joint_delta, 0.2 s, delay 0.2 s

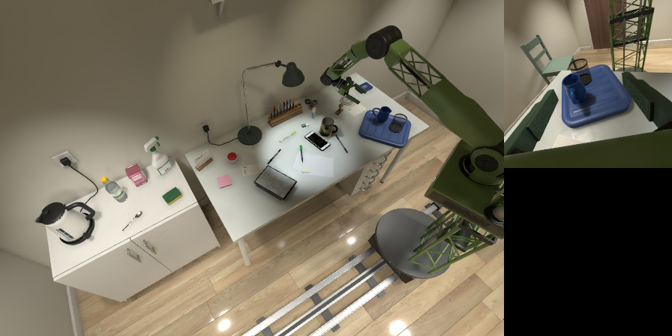R joints 14 71 77 -21 104 -12, 752 -267 212, -95 -12 -28, -13 99 0, 104. Torso joints 816. Base. Camera 321 1131 1415, 42 -38 -83, -74 -67 -7

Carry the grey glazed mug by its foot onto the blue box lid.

B480434594
